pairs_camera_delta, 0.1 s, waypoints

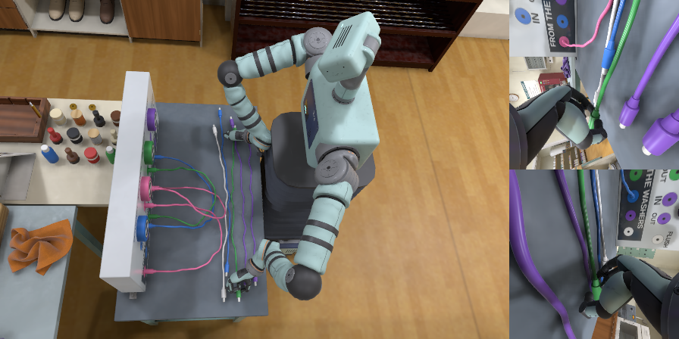R -86 -156 1598, -14 -28 95, -99 1 -14, 14, tips 14 20 90, 14 59 91, 5 36 61. L -58 431 1296, -3 91 41, 99 -3 15, 5, tips 15 -26 90, 15 -50 91, 6 -38 53. Base. Camera 1382, 12 -42 -90

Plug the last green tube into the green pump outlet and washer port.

R: position x=+1 y=-7 z=-10 rotation rx=+0.1 ry=-0.5 rz=-0.7 grip=-1 thumb thumb_x=+0 thumb_y=+0 thumb_z=+0 index index_x=+0 index_y=+0 index_z=+0 middle middle_x=+0 middle_y=+1 middle_z=+3 | L: position x=+0 y=+0 z=+0 rotation rx=+0.1 ry=+0.1 rz=+0.4 grip=-5 thumb thumb_x=+0 thumb_y=-5 thumb_z=-2 index index_x=+1 index_y=+5 index_z=-2 middle middle_x=+0 middle_y=+0 middle_z=+0 | base forward=+0 left=+0 turn_left=+0.0
